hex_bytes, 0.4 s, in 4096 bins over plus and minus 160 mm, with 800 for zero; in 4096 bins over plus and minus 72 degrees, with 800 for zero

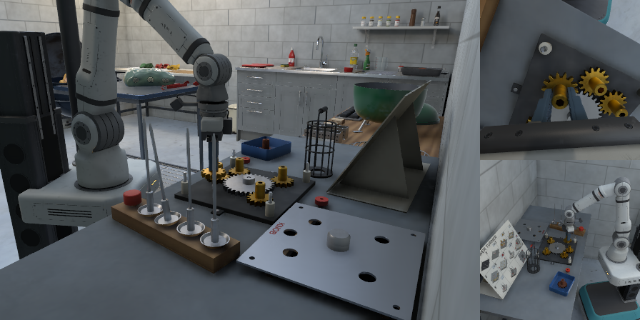R -61 284 828, 0 100 0, 1 0 100, 23. Base. Camera 356, 0 31 95, 100 -1 0

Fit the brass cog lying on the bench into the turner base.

80B7F3889800800800FFE800800800
